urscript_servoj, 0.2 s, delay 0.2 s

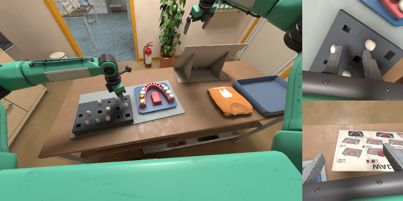R joints 116 31 -108 58 -82 77 11, 821 -308 341, 42 -4 -91, 23 -96 15, 110. L joints 95 41 -97 114 91 -85 16, 518 147 103, 2 -1 -100, -85 -53 -1, 38. Torso joints 521. Base. Camera 132 -5 546, 62 -4 -78, -6 -100 0
servoj([2.0296, 0.5388, -1.8876, 1.0189, -1.4310, 1.3367, 0.1929]) # right
rq_move(0) # right
servoj([1.6498, 0.7116, -1.6876, 1.9961, 1.5801, -1.4748, 0.2718]) # left
rq_move(166) # left
set_torso([0.521])
set_base([0.000, 0.000, 0.0000])

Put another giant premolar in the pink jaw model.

servoj([2.0299, 0.5368, -1.8872, 1.0146, -1.4303, 1.3384, 0.1904]) # right
servoj([1.6576, 0.9230, -1.7251, 2.1565, 1.5549, -1.4597, -0.1317]) # left
set_torso([0.520])
set_base([0.000, 0.000, 0.0003])
